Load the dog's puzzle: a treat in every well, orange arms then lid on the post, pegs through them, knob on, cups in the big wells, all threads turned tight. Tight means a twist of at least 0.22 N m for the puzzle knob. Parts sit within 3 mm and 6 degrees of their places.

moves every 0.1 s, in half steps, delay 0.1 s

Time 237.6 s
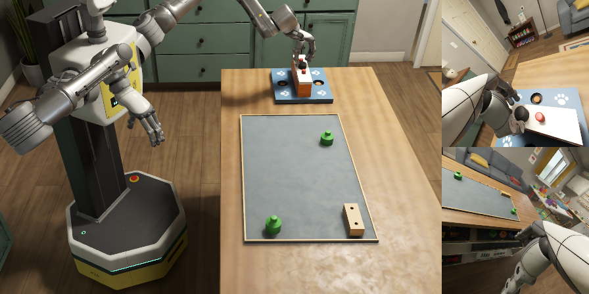C539 R442710535500600500578500437104t509490633i525612635m507613635r489613631e382659474 L582726672500600498434499425043t514479634i526420635m507420635r489457571e504652713

L497496500504388502500e553496385
L496498498502386503500
L496498498501386502500
L497500500502388503500e540530398
L497500500502394503500e534528397
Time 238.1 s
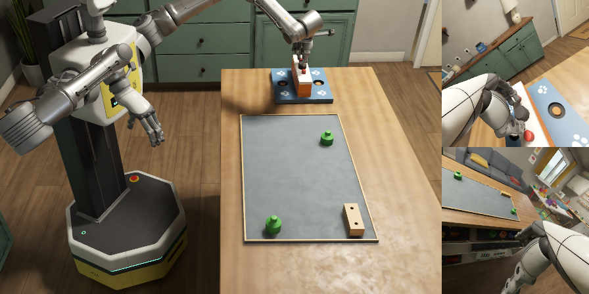C539 R442710535500600500578500437104t509490633i525612635m507613635r489613631e382659474 L582725672501600499527499404043t514479634i526420635m507420635r489457571e515655689

L498496497501430502500
hold
hold
L496498501
L497500500t500498500i500502500m500502500
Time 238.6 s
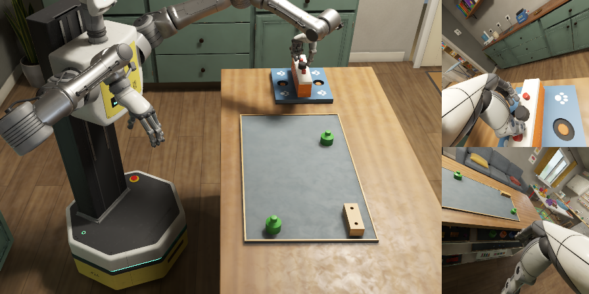C539 R442710535500600500578500437104t509490633i525612635m507613635r489613631e382659474 L582725672500600500563500422043t514479634i526420635m507420635r489457572e517657681

L497512500t501494500i500505500m500505500
L496522501t501491500i500508500m500509500
L497518502t502490500i500510500m500505500
Lt501496500i500505500m500505500
Lt500499500i500501500m500502500
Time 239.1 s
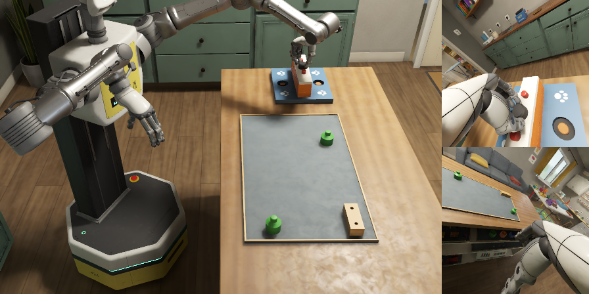C539 R442710535500600500578500437104t509490633i525612635m507613635r489613631e382659474 L582729672500600500563500422029t515472635i526428636m507427635r489457572e518658682

L497498502500504500500t501491498i499503499m500505499r500500499
L497500502500528500500t502482495i499508498m499507497r500500497
L498498501500552500500t502476493i498511497m499510496
L497496502500566500500t502477493r500500497e480472534
L497496502499570498500t502477493i499512497m500510497r500500497
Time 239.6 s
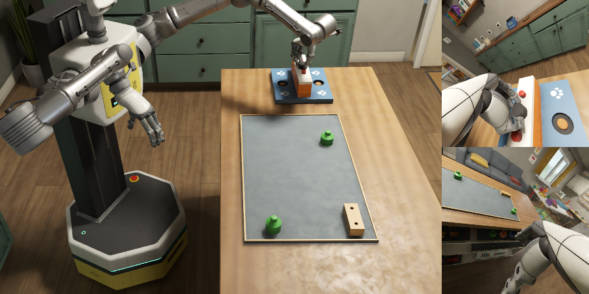C539 R442710535500600500578500437104t509490633i525612635m507613635r489613631e382659474 L582729672499600500542500409025t515470634i525429635m506430635r489457569e515654687

L497496502499572498500t502477493r500500497
L497496502499572498500t502477493r500500497
L498496501500570500500t502477493r500500497
L498496501500570500500t502478493i498510497r500499497
L497496500499570498500t501478494m500508497r500499497e476508566
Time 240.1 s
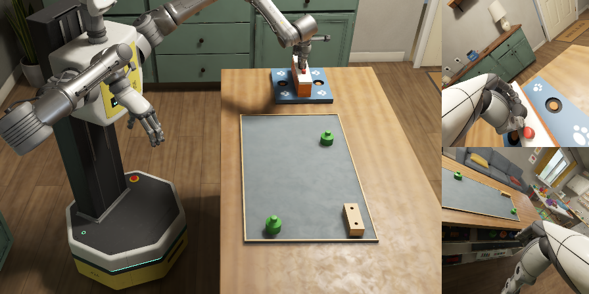C539 R442710535500600500578500437104t509490633i525612635m507613635r489613631e382659474 L582729672499600501481501402025t515470634i526429635m506430635r490456564e509651701

L497496500497570500500t501479494
L498496501497570500500t501480494r500499498
L498496501497570500500t501480494
L497496500499572498500t501481494m500508497r499499499
L497496500499572498500t501481494i499510497r499498499
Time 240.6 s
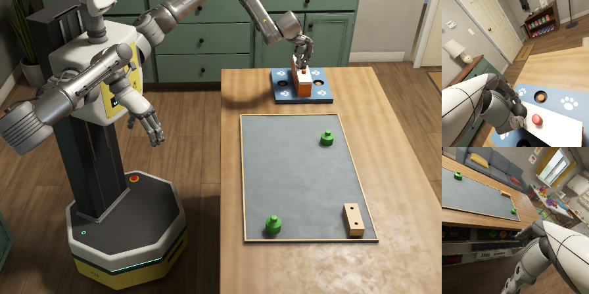C539 R442710535500600500578500437104t509490633i525612635m507613635r489613631e382659474 L581729672499600500428500431025t515470634i526429635m506430635r489455561e501654718

L499496498497572500500t501481494
L499494498497572500500t501481494m500507497e466510549
L498494497497570500500t500481494i499512497
L498494497497566500500t501480494
L498494497497544500500t501479494
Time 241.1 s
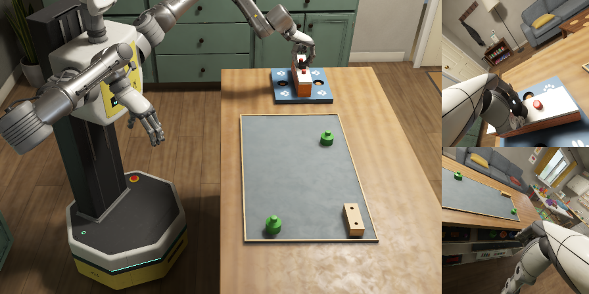C539 R442710536500600500578500437104t509490633i525612635m507613635r489613631e382659474 L582729673500600500401500486024t515470634i526428635m506431635r488453560e493657731

Lt500479493
L498494494500504500500t500479494
Lt500480494
Lt500485496i499510498m500505499
L497492495t500495499i500503500m500502500
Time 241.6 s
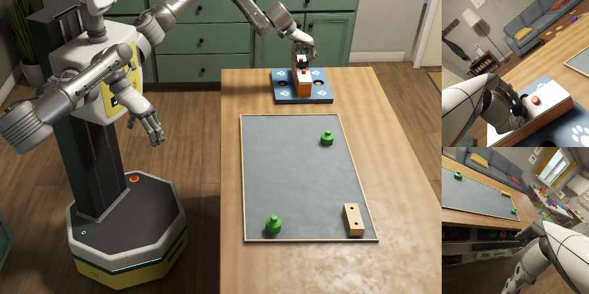C539 R442710535500600500578500437104t509490633i525612635m507613635r489613631e382659474 L582729673500600500400500499024t515470634i526428636m506432635r488453560e492658732

Lt500501500i500499500m500499500
L497492495
Li500499499m500499499
Lt500500499m500500499
Lt500502500i500497500m500498499
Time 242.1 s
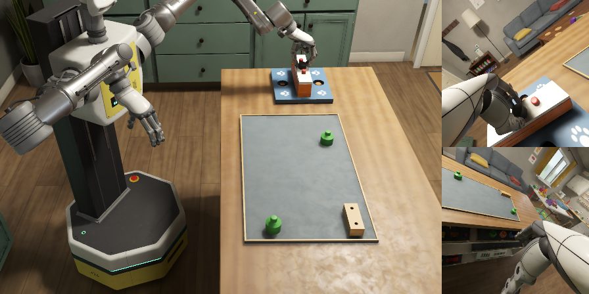C539 R442710535500600500578500437104t509490633i525612635m507613635r489613631e382659474 L582729672500600500400500500030t515473634i526426635m505428635r488453560e491658732

Lt499506499i500494500m501493499r500502503
L496492498t499507500i500494500m501490499r500501505
L498468497500500500500t499505500m501491500r500501506
L499444491500504500500m501497501r501501506
L502438464500516500500r501501505
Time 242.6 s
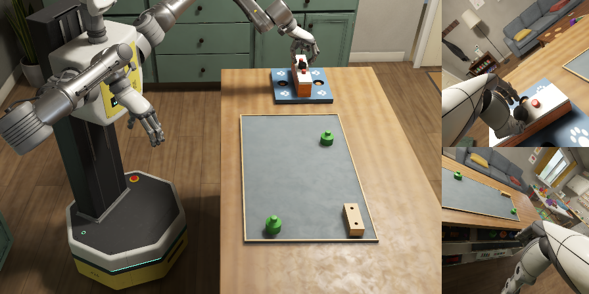C539 R442710535500600500578500437104t509490633i525612635m507613635r489613631e382659474 L582723671500600500400500501045t514479634i526419635m507418635r489455566e491656732

L505446432500528500500r500502504
L508472408501536502500m500501500r500501503e534476448
L508492398500538500500e538478440
L508506398500536500500
L508512398499536498500
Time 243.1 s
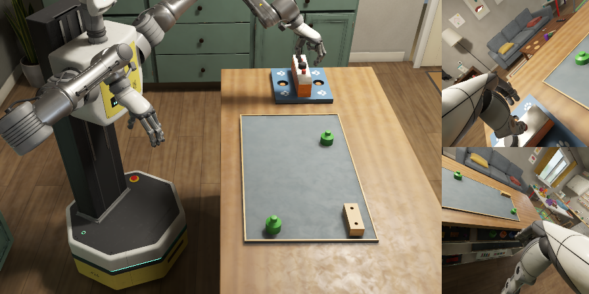C539 R442710535500600500578500437104t509490633i525612635m507613635r489613631e382659474 L584717649499600500405499530044t514480634i526419635m507419635r489456571e498652721

L508516398499538498500
L508518398497538500500
L508518398498536501500e542504425
L508518398499536498500e540506422
L508516398499536498500
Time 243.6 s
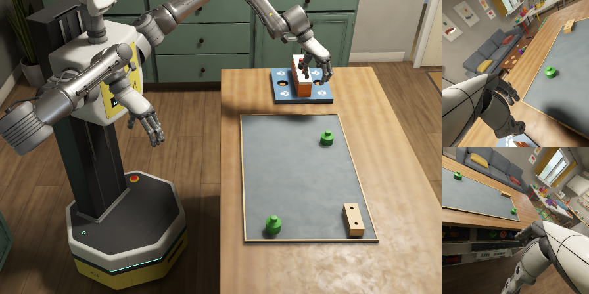C539 R442710535500600500578500437104t509490633i525612635m507613635r489613631e382659474 L587722623499600500420499559044t514479634i526419635m507419635r489456571e509652703

L508516401499538498500
L508516401499538498500
L508516398497536500500
L508518398497536500500
L509520400499536498500e532552403
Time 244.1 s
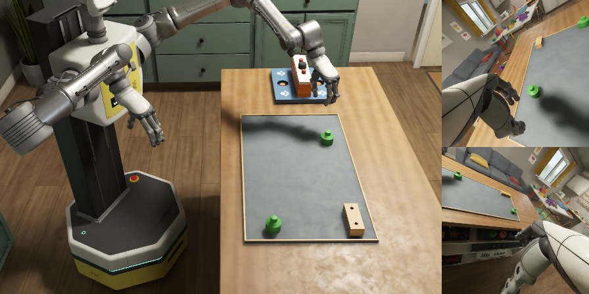C539 R442710535500600500578500437104t509490633i525612635m507613635r489613631e382659474 L590727597499600500443500582044t514480634i526419635m507419635r489456571e518661683

L509526403499538498500e527558394
L507532407499536498500
L504544430499528498500
L501546457499520498500
L500530483
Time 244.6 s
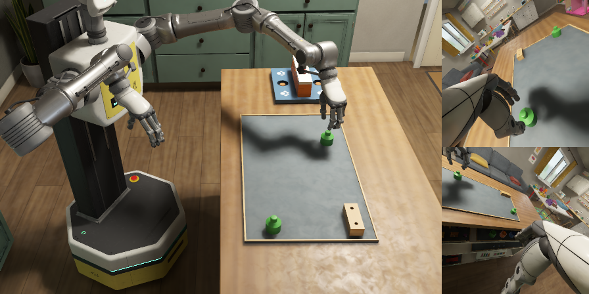C539 R442710535500600500578500437104t509490633i525612635m507613635r489613631e382659474 L592736577499600500468500595044t514479634i526419635m507419635r489456571e523675661

L498510497500504500500
hold
hold
L502514503499498498500t500498500i500502500m500502500
L509528506t501495500i500505500m500505500
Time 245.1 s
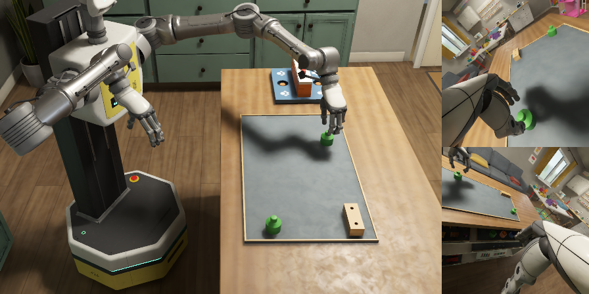C539 R441710535500600500578500437104t509490633i525612635m507613635r489613631e382659474 L592739576500600500469500595044t514479634i526419635m507420635r489456571e523677660

L506532505499498498500t501492500i500508500m500508500
L501522504t502490500i500510500m500510500
L497512502t502490500i500511500m500511500
Lt502490500i500511500m500511500
Lt501492500i500505500m500505500
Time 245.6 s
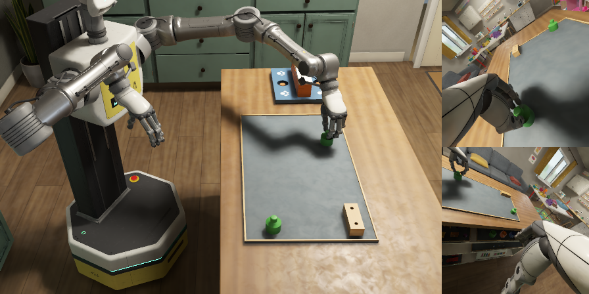C539 R442710535500600500578500437104t509490633i525612635m507613635r489613631e382659474 L593744576500600499469501595017t516466634i526434636m507434636r489456571e524680660

Lt500502500i500505500m500505500
Lt500497498i499502499m500502498
Lt501491497i499505498m499505498r500500497
Lt501485495i499504497m499504497
L497492502t501491498i499503499m500502500r500500497
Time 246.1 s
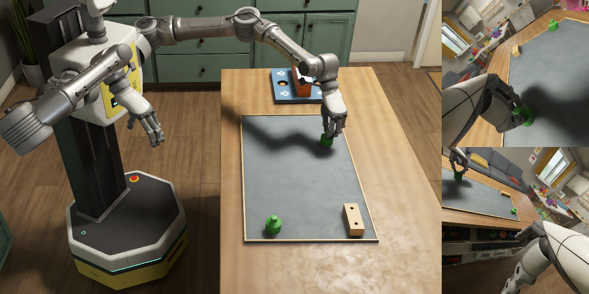C539 R442710535500600500578500437104t509490633i525612635m507613635r489613631e382659474 L593744576500600499469501595012t516465634i526436635m506437635r489456569e524680660

L496470508502502499500t500491498i499504499m500502499r500500497e500484493
L493442515502504499500t500493499i499506499r500500497e497468502
L486422532502508499500t500492498i499507498m500503499r500500497
L478420558503512498500t500493498r500499497
L471432580503514498500t500491497i499507498m500504499r500499497
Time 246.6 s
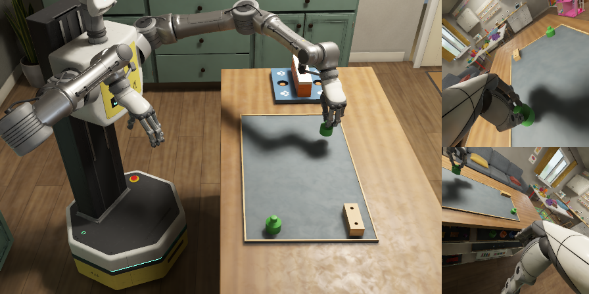C539 R442710535500600500578500437104t509490633i525612635m507613635r489613631e382659474 L591731582502600501474499596012t516464634i526435635m507437635r489456565e523672667

L467450595503514498500t500489497i498508498r500499497
L465468602504514499500t500488496m500505498r500499497e484474590
L464478604504514499500t500487496i498509497e481478587
L464482604504514499500t500487496r500499499
L464484607504514499500t500487496r500499499
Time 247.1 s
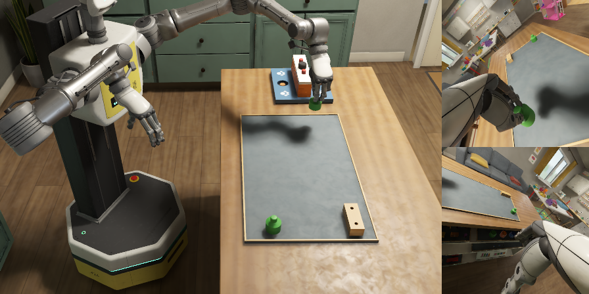C539 R442710535500600500578500437104t509490633i525612635m507613635r489613631e382659474 L583723607505600504485497599011t516464634i526436636m507438635r489454561e517664693

L464484607504514499500t500487496
L463484606504514499500t500487496
L463482606503514498500t500487496e463492576
L463482606503516498500t500487496e458490572
L463482606504516499500t500487496
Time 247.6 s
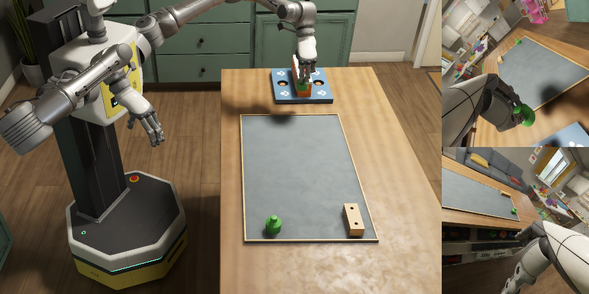C539 R442710535500600500578500437104t509490633i525612635m507613635r489613631e382659474 L574719634509599506498495600011t516464634i526436636m507438635r489454560e507662715

L461484604504514499500t500487496
L463490606504514499500t500487496m500504499
L464496604503514498500t500487496
L465518599503514498500t500487496
L468542589503514498500t500487496
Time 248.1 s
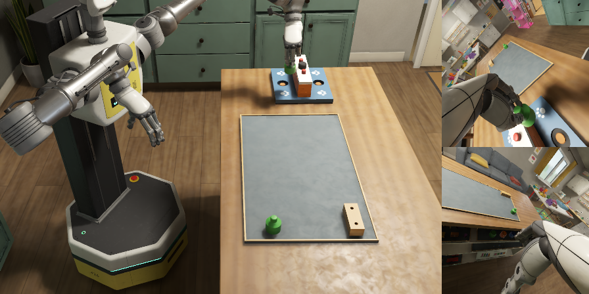C539 R442710535500600500578500437104t509490633i525612635m507613635r489613631e382659474 L565718660513599507510492599011t516464634i526436636m507438635r489454560e494663732

L476570566503514498500t500487496
L484586543503514498500t500487496
L491582521504510499500t500487496e507514500
L493564507502506499500t500487496e511508495
L496534501t500487496
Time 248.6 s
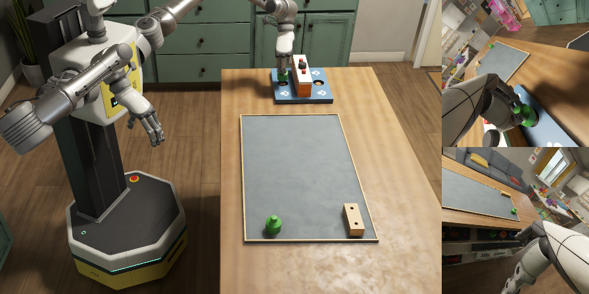C539 R442710535500600500578500437104t509490633i525612635m507613635r489613631e382659474 L562737671515599508519489598011t516464634i526436636m507438635r489454560e491666737

Lt500487496
Lt499487496
Lt499487496
Lt499487496
Lt499487496
L499498498t499487496
L499496496t499487496
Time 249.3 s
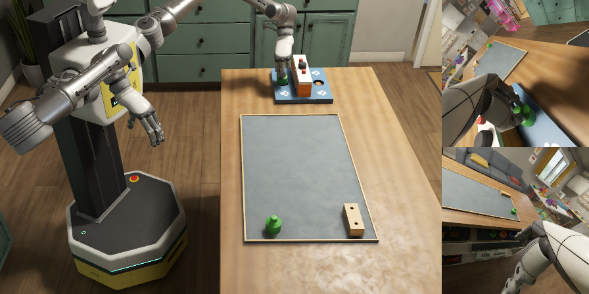C539 R442710535500600500578500437104t509490633i525612635m507613635r489613631e382659474 L562739671515599508520490598011t516464634i526436636m507438635r489454560e491667737

Lt499487496
Lt499487496
Lt499487496
Lt499487496
L498500501500502500500t499487496
L500500503499502498500t499487496
L500502503t499487496
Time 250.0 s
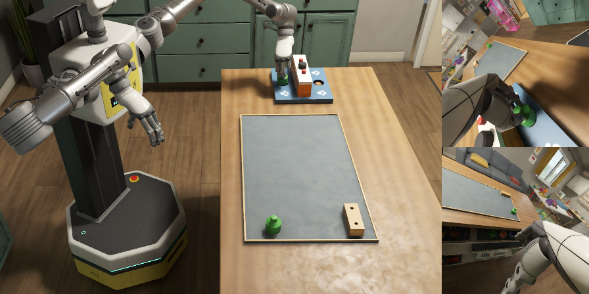C539 R442710535500600500578500437104t509490633i525612635m507613635r489613631e382659474 L562739671516599507520490597011t516464634i526436636m507438635r489454560e491667736

L498506501497502500500t499487496
L497508500t499487496
L496508498498500501500t499487496
L496506498497500502500t499488496
L498506501493500507500t499488496
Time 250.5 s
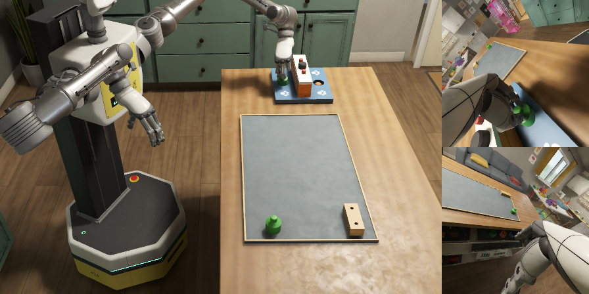C539 R442710535500600500578500437104t509490633i525612635m507613635r489613631e382659474 L562741671515599505521492597011t516464634i526436636m507438635r489454560e492668736

L503506505488500511500t499488496
L506506508487500512500t499487497m499503499
L506506508487500512500t499487497
L504506509487500512500t499487496
L503504505490500507500t498490497i499508497m500502499
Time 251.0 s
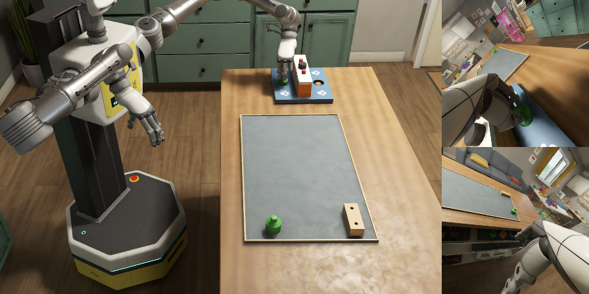C539 R442710535500600500578500437104t509490633i525612635m507613635r489613631e382659474 L563743672505600494521505598011t516464634i526436636m506438635r489454560e495670735

Lt498492497i499507497m500501499
Lt498492497
Lt498491498
Lt498491498i498506498
Lt498491498
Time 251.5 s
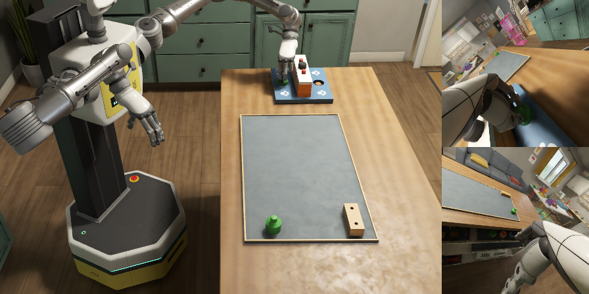C539 R442710535500600500578500437104t509490633i525612635m507613635r489613631e382659474 L563744672504600492521507597012t516465634i526436635m506438635r489454560e495671734

L497498500t499495498i499503499m500501500
L497500500t500500499i501500500m500501500
Lt500501500m500499500
Lt500501500i500499500
Lt500501500m500498500
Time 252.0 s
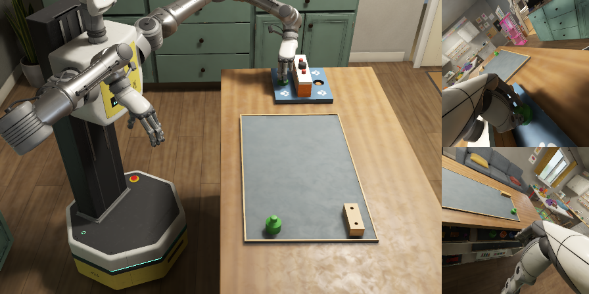C539 R442710535500600500578500437104t509490633i525612635m507613635r489613631e382659474 L563744672504600492521507597014t516466634i527435635m506437635r489454560e495671734

Lt500501500i500499500m500498500
Lt499505500i500495500m500495500r500500501
Lt499508500i500491500m500490500r500502505
L498484497t498510500i499488500m500487500r500503507
L497462495500498500500t499508500i499491500m500489500r500503507
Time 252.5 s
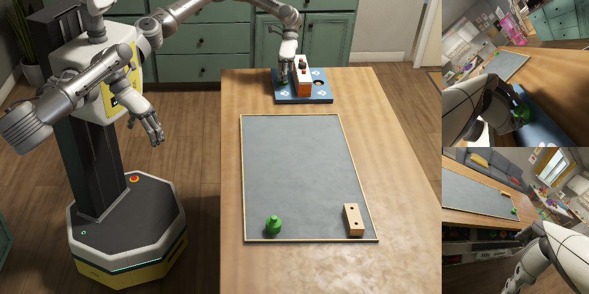C539 R442710535500600500578500437104t509490633i525612635m507613635r489613631e382659474 L563743672504600492521507597031t515474634i526426635m506427635r489456564e495671734

L495448479500492500500t499504500r500501506
L490450458500480500500r500500504
L487464438500470500500i500499500r500500503
L485476427500466500500e494484499
L485486424500468500500r500500501e500484493
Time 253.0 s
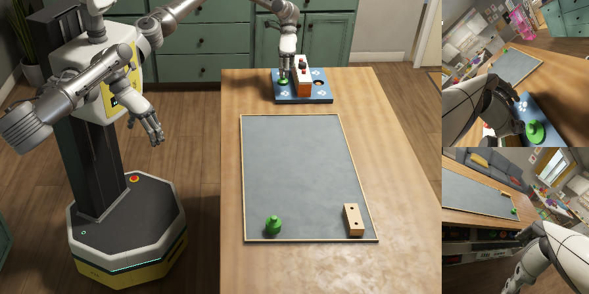C539 R442710535500600500578500437104t509490633i525612635m507613635r489613631e382659474 L562734661504600493503507600041t514478634i526421635m506421635r489457571e492667736

L485492427500468500500
L488496445499476498500
L492498471499488498500
hold
hold
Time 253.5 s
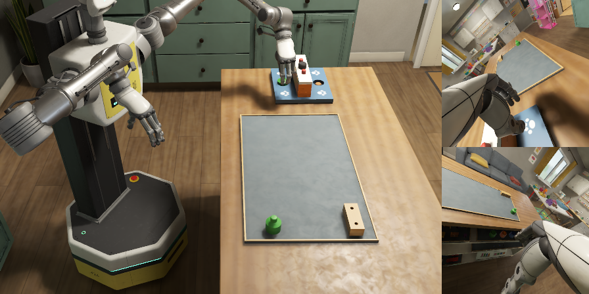C539 R442710535500600500578500437104t509490633i525612635m507613635r489613631e382659474 L560733650505600494486506599041t514478634i526421635m506421635r489457571e493665734

hold
B502496500
B507486500
B515471500
B521459500
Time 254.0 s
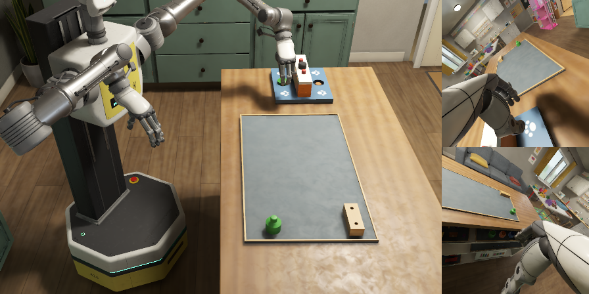C539 R442709531500600499578500437104t509490633i525612635m507613635r489613631e382659468 L560733645506600493486507599041t514478634i526421635m506421635r489457571e493665728

B524452500
B524453499
B521459499
B515472500
B507487500
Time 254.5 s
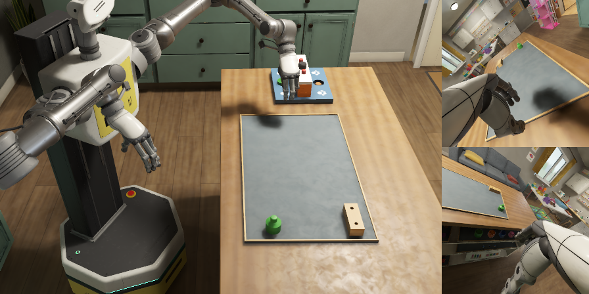C539 R442710504500600501578501437104t509490633i525612635m507613635r489613631e382659444 L560733619506600495486506599041t514478634i526421635m506421635r489457571e493665705

hold
hold
hold
hold
hold
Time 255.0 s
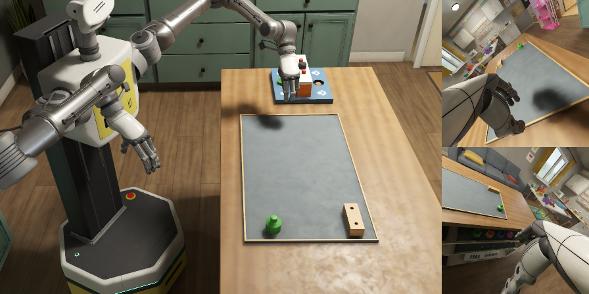C539 R442710505500600500578500437104t509490633i525612635m507613635r489613631e382659444 L560733619506600494487507599041t514478634i526421635m506421635r489457571e493665704

hold
hold
L493498470
L488496435500498500500
L483496404501496502500
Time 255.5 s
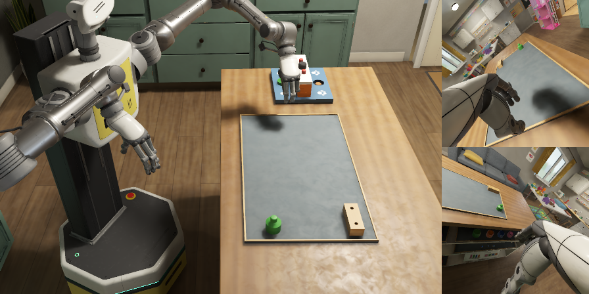C539 R442709505500600500578500437104t509490633i525612635m507613635r489613631e382659444 L559733613505600494486507599041t514478634i526421635m506421635r489457571e495665701

L479496392503496500500
L477496386502496499500e548492436
L476496384500496500500e548486426
L476496384500496500500e546486423
L477496386500496500500e545492419
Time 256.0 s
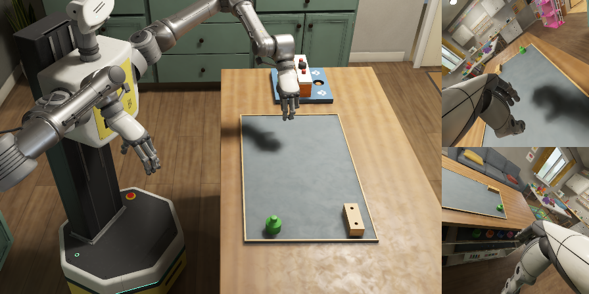C539 R442710505500600500578500437104t509490633i525612635m507613635r489613631e382659444 L555732584504600496482504598041t514478634i526421635m506421635r489457571e507663685

L478496388500496500500e543494412
L480496386500496500500e540494408
L479498385500494500500e536494403
L479496385e530496402
L479496385500496500500e527500397
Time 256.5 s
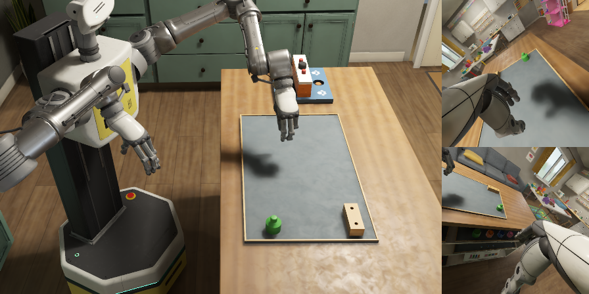C539 R442710504500600500578500437104t509490633i525612635m507613635r489613631e382659444 L550732555503600498479503598041t514478634i526421635m506421635r489457571e516660662

L480496386500496500500e521502396
L480496386500494500500e516504392
L480496386e511506391
L480496386500496500500e504508389
L480496386500496500500e498510388
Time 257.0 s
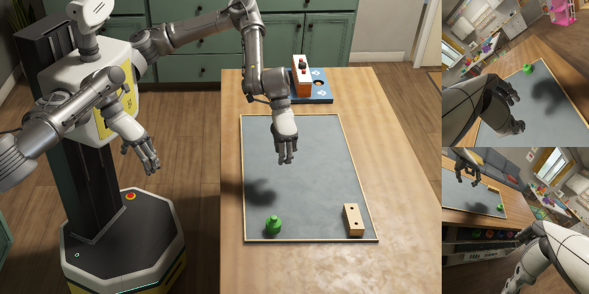C539 R442710504500600500578500437104t509490633i525612635m507613635r489613631e382659444 L545731525502600499475501597041t514478634i526421635m506421635r489457571e520661635

L480496386500494500500e491512388
L481496388e486514387
L481498388500496500500e479522385
L481498388498496501500e472524385
L481504388500494500500
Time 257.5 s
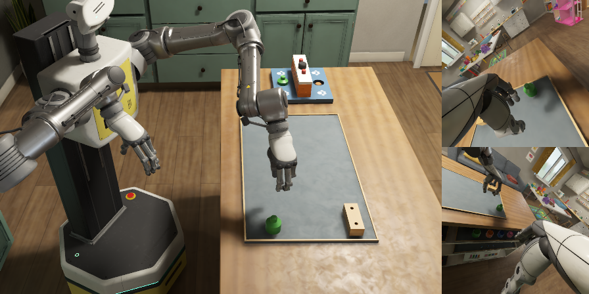C539 R442710504500600500578500437104t509490633i525612635m507613635r489613631e382659444 L540731496500600500472500596041t514478634i526421635m506421635r489457571e515664606

L480512394
L484530420499496498500
L492540447
L499530478
L501512494
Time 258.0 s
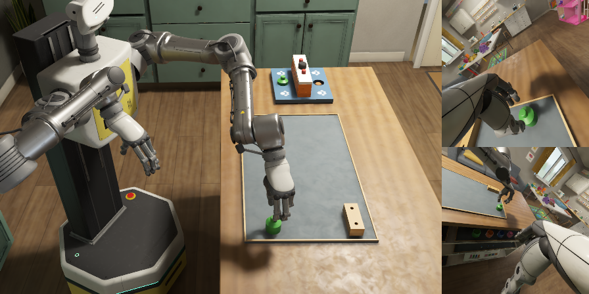C539 R442710504500600500578500437104t509490633i525612635m507613635r489613631e382659444 L537738477500600501469499595041t514478634i526421635m506421635r489457571e508674587

hold
hold
hold
hold
L499498506
L500498507
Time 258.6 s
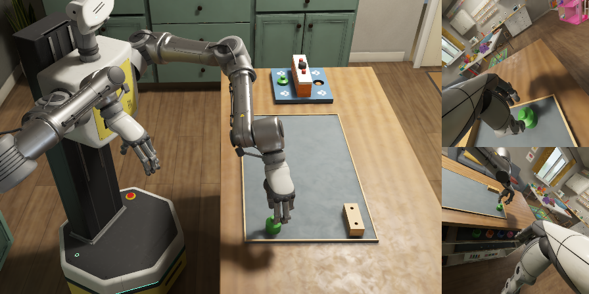C539 R442710504500600500578500437104t509490633i525612635m507613635r489613631e382659444 L537738477500600500469500595041t514478634i526421635m506421635r489457571e508674587

hold
hold
hold
L497512502t501496500i500503500m500503500
L496526501t501493500i500507500m500506500
L496530501t502490500i500510500m500510500e496518488
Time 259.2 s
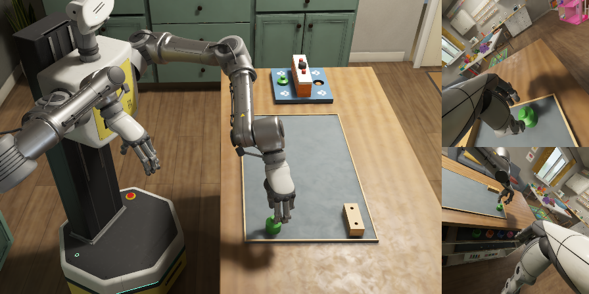C539 R441710504500600500578500437104t509490633i525612635m507613635r489613631e382659444 L537740477500600500469500595038t514476634i526422635m506422635r489457571e509675587

L498520501t502489500i500511500m500511500
L500508503t502490500i500511500m500511500
Lt501492500i500505500m500505500
Lt500501500i500505500m500505500
Lt500497499i499502499m500502499
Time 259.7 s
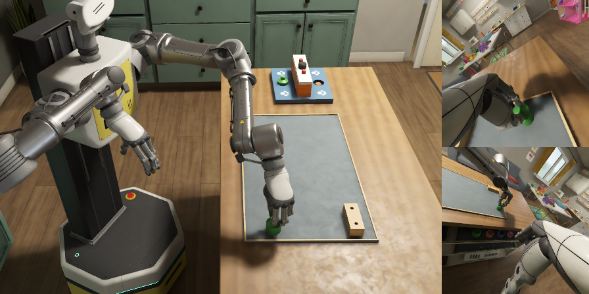C539 R441710504500600500578500437104t509490633i525612635m507613635r489613631e382659444 L537744477500600500469500595014t516465635i526435636m506434636r489457571e508676586

Lt501491497i499505498m500504498r500500497
L499496506t502484495i499505497m500504497
L502470513500498500500t501485495i499505498r500500497
L506444525t501486496i499507498m500505498r500500497
L514432554500496500500t501488496i498508498m500506498r500500497
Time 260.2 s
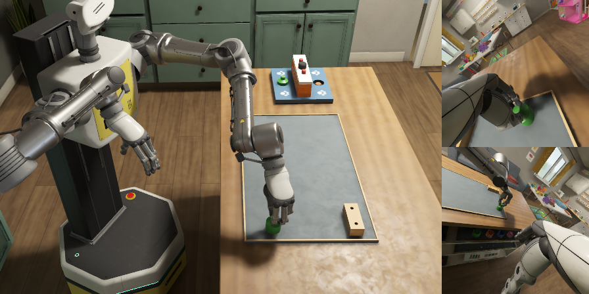C539 R442710504500600500578500437104t509490633i525612635m507613635r489613631e382659444 L538741478500600500468500595011t516463634i526435635m506436635r489457568e509673589

L525442583503496500500t501488497i498509498r500500497e524450571
L535458603503494500500t501488496r500499497e529456585
L535472610503494500500t501488496r500499497e528466591
L535484610503496500500t501487496r500499497e525476593
L536488612504496499500t501487496r500499497
